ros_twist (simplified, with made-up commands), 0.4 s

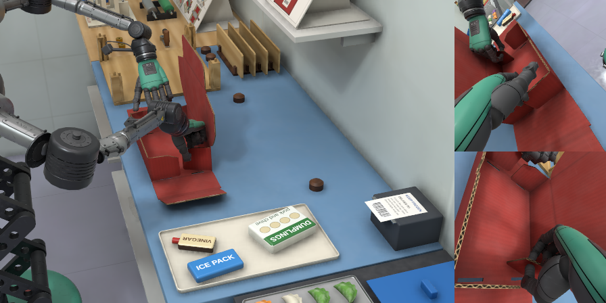R 564 -101 39, 23 -9 -97, 43 90 2, 0, tips 18 37 106, 20 51 106, 6 45 63, -10 43 56, -22 42 51. L 513 149 59, 7 0 -100, 0 100 0, 0, tips 64 -96 80, 22 -70 99, 4 -72 106, -13 -67 100, -31 -60 86. Base. Camera 236 -1527 975, 24 81 -53, 96 -29 -1

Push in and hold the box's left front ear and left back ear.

right_twist: {linear: {x: 0.000, y: 0.000, z: 0.000}, angular: {x: 0.00, y: 0.00, z: 0.00}}
right_gripper: {position: 0.000}
right_thumb: {thumb_x: 0.000, thumb_y: 0.000, thumb_z: 0.000}
right_index: {index_x: 0.000, index_y: 0.000, index_z: 0.000}
right_middle: {middle_x: 0.000, middle_y: 0.000, middle_z: 0.000}
right_ring: {ring_x: 0.000, ring_y: 0.000, ring_z: 0.000}
right_little: {little_x: 0.000, little_y: 0.000, little_z: 0.000}
left_twist: {linear: {x: 0.014, y: -0.015, z: -0.011}, angular: {x: -0.01, y: 0.14, z: 0.01}}
left_gripper: {position: 0.000}
left_thumb: {thumb_x: 0.000, thumb_y: 0.000, thumb_z: 0.000}
left_index: {index_x: 0.003, index_y: 0.000, index_z: -0.001}
left_middle: {middle_x: 0.000, middle_y: 0.000, middle_z: 0.000}
left_ring: {ring_x: 0.000, ring_y: 0.000, ring_z: 0.000}
left_little: {little_x: 0.000, little_y: 0.000, little_z: 0.000}
cmd_vel: {linear: {x: 0.000, y: 0.000}, angular: {z: 0.000}}
